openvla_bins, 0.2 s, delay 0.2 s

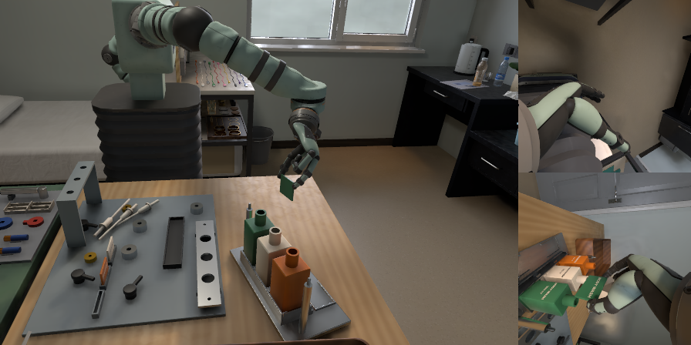R 61 13 759, -57 82 2, 43 31 -85, 31, tips 13 10 104, 13 69 106, 5 38 53. L -278 -192 1717, 89 32 -31, 2 -72 -70, 81, tips 13 10 103, 18 -89 104, 3 -90 105. Base. Camera 1469, 4 -88 -47

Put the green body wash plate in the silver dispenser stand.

126 157 143 128 127 128 48 128 128 128 128 128 128 128 128 128 128 128 128 128 128 128 255 128 128 128 128 128 128 128 128 128 128 128 128
